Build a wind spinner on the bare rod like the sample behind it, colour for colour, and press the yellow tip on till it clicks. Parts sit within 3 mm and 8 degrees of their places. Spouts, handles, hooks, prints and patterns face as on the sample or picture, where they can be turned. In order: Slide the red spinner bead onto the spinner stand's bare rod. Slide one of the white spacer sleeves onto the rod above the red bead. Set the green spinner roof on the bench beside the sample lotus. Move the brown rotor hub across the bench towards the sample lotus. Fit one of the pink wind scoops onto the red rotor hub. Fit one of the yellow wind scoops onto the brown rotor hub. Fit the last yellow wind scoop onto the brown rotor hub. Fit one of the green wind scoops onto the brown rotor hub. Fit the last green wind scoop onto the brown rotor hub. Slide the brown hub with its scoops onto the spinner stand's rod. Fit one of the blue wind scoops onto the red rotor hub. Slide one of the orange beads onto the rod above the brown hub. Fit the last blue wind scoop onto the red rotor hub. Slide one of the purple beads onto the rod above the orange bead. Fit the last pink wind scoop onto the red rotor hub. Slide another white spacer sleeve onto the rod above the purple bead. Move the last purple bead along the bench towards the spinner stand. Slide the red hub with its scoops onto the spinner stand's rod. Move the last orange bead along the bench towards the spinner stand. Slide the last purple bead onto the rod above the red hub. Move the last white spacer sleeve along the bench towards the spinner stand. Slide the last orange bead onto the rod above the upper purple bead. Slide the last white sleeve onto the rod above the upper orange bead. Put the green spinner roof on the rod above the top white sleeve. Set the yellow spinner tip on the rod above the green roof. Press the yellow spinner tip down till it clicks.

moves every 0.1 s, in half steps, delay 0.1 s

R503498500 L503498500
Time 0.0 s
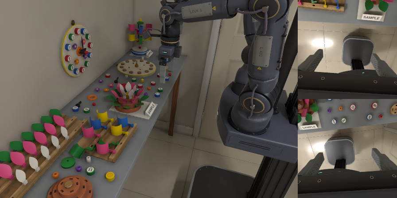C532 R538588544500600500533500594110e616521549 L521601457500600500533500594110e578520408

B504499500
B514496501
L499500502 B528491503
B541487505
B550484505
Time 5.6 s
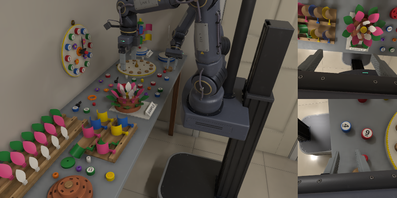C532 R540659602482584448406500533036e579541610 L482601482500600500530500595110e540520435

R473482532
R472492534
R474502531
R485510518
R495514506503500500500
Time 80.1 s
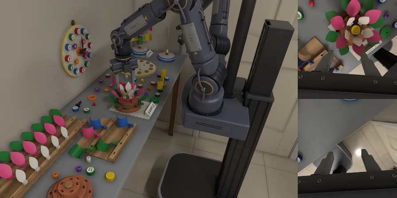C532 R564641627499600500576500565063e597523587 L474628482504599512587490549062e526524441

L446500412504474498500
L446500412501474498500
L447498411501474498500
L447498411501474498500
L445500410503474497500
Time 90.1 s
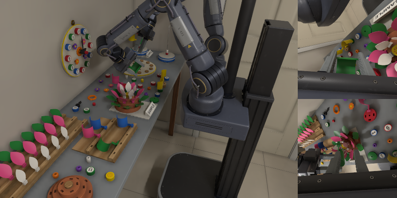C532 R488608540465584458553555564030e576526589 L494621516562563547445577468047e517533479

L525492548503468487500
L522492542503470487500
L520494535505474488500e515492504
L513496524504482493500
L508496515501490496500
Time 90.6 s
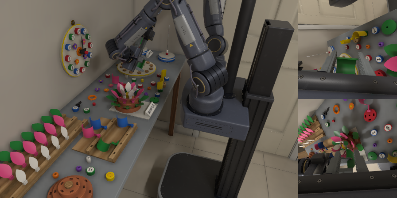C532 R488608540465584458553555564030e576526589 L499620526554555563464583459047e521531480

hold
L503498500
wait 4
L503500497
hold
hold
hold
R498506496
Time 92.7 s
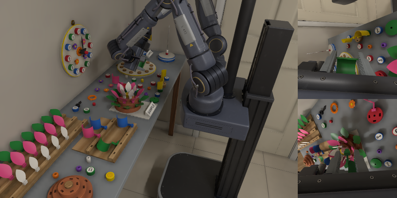C532 R482623533466584459553554566030e561531588 L500620527554555564465584458047e521530480

hold
hold
R501500498500500500470
R501500498
hold
hold
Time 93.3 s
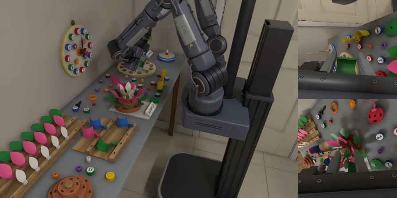C532 R482623533466584459553554566030e561531588 L500620527554555564465584458047e521530479

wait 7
R503498500
hold
hold
L501500498500498500519
hold
R503498500
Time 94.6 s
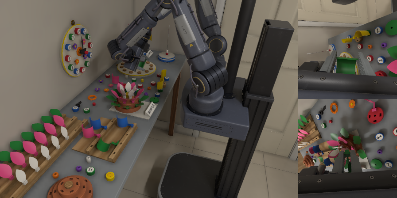C532 R482623533466584459552553566013e561531588 L500620527553555564465584458047e521530479

hold
hold
hold
L501498498
L497494495
L492488488
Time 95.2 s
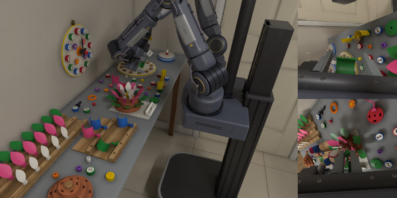C532 R482623533465584459553554566013e561531588 L499620527553555565465584458066e521530479

L487482478
L480476470
L476472467
L476472469
L482478477
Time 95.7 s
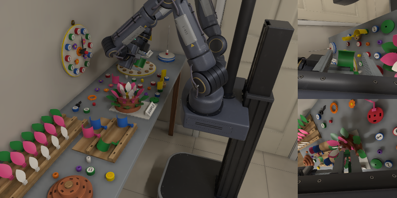C532 R482623533465584459553554566013e561531588 L493613519553555565465584458066e520529474

L492488485
L496494492
hold
hold
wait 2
R510504503503498500500 L496494492
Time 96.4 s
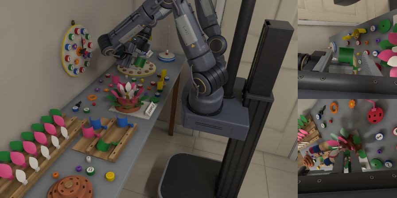C532 R482623533466584459553554566013e561531588 L492612517553555565465584458066e520529473

R521508510505496497500 L490484484
R539516519511492493500 L484464476500502500500
R554524529515490492500 L482450472500504503496
R570532538520486488500 L486472464499516507500
R582538543524484487500 L489504460498528512500
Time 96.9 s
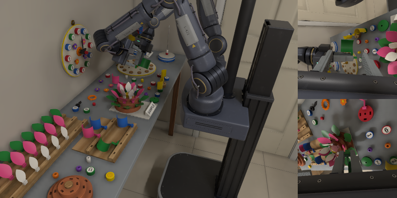C532 R492627538473590465551544574013e565529588 L488604512554556563463583459066e520528469

R585540545526484485500 L491520458500532513500
R585538548527484483500 L492522457501532514500
R586538547527484483500 L492522457500532516500
R584538547526484485500 L490522455498532514500e481516513
R580544544523484485500 L490522455498534514500
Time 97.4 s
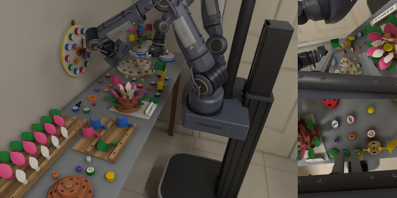C532 R515639551490598485542518589013e571526585 L485609500563564545442577473062e514532471

R575554542522484487500e482506500 L490524455498534514500
R552558528516490490500e459514502 L489524457498532514500
R531560516511494493500 L489522457498532514500
R513544506 L489522457498532514500
R506526500 L488522456498532514500
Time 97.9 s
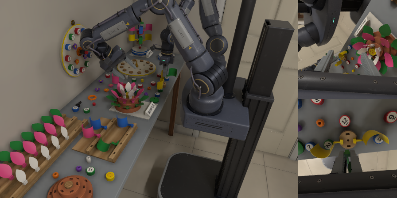C532 R529654559500600500533500594013e561529584 L481616488565573523427567493062e511534472

R504512498 L489522454498534514500
R503504500 L488524456498534514500
L489522457498532514500
L488522458498532514500
L486522457500534516500
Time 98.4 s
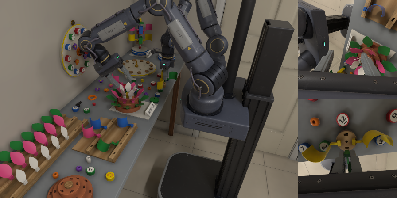C532 R530656559500600500533500594013e559529584 L477622476558581503420557517062e511535471

L485522456500534516500
L486520457498532514500
L485520459500532513500
L485520459507532511500
L487522460512532507500
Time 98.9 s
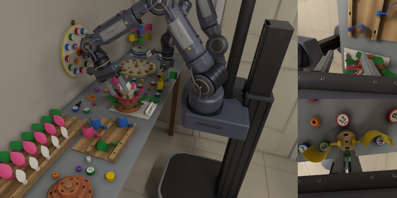C532 R529656559500600500533500594013e559529584 L473629464546588487423546543062e511534469

L488522461513532506500
L487520463512532505500
L487520463512532505500
L487520463515532504500
L488520461515532504500
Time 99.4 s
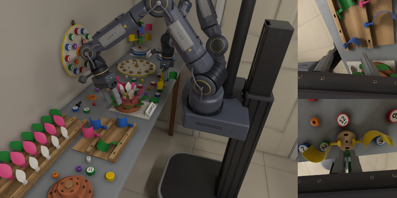C532 R529656559500600500533500594013e559529584 L469635454537592486439536570062e509534462

L488520461513532506500
L487520463513532506500
L487520463513534506500
L487520463512532505500
L487520463512532505500
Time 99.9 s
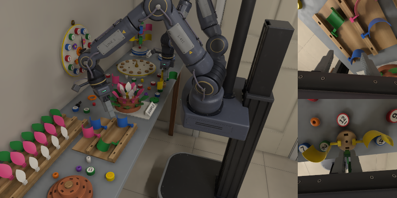C532 R529656559500600500533500594013e559529584 L465641443529595488463523590062e508535454

L487520463513534506500
L488520464513532506500
L487520463515532504500
L487520463515534504500
L487520466513532506500
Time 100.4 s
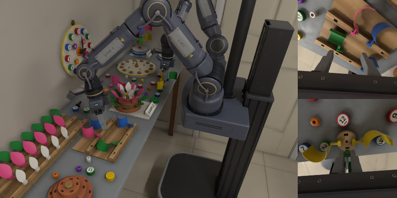C532 R529656559500600500533500594013e559529584 L460647433521597493492509599062e505538444

L487520466512532505500
L490526468512528505500
L492532475509522505500
L496528486505514504500
L500522497
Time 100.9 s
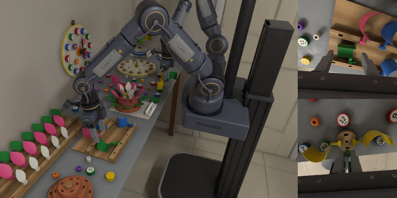C532 R529656559500600500533500594013e559529584 L457655425516599498517499598062e503542436

L503514500
hold
hold
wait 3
R502500501 L500496503
R500500503
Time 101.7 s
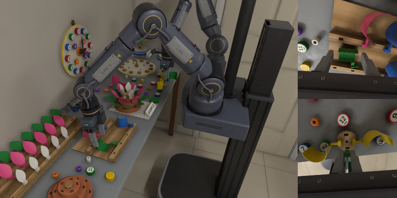C532 R529656559500600500533500594013e559529584 L457657424516599498519499598062e502543436

hold
hold
hold
R503506500
R504514498
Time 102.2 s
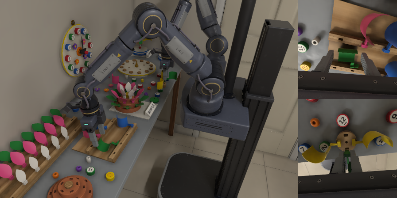C532 R529657559500600500533500594013e558530584 L457657425516599498519499598062e502543437

R504516498498500499500
R503514500
R502512501
R502512501
R503518500
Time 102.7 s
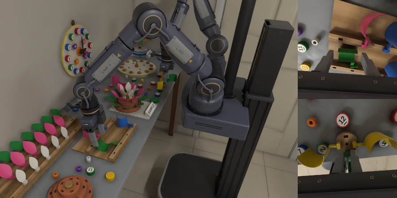C532 R529661559501600499533500594013e554532584 L457657425516599498519499598062e502543437

R503522500
R503522500
R503520500
R502518501
hold
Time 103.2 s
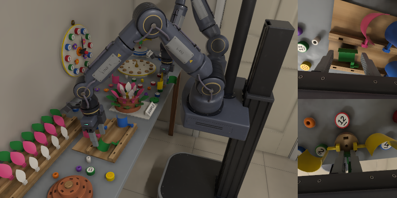C532 R529663559500600500533500594013e551533582 L457657424516599498519499598062e501543437

hold
hold
R502510501
R503502500500500500510
R503500500499500502507
hold
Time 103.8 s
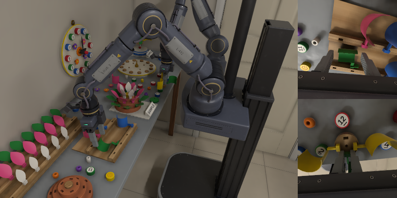C532 R529663559501600500533500594013e551533582 L457657425516599498518499598062e502543437

R503498503500500500500
R502498501
hold
hold
hold
L506506500502502501500
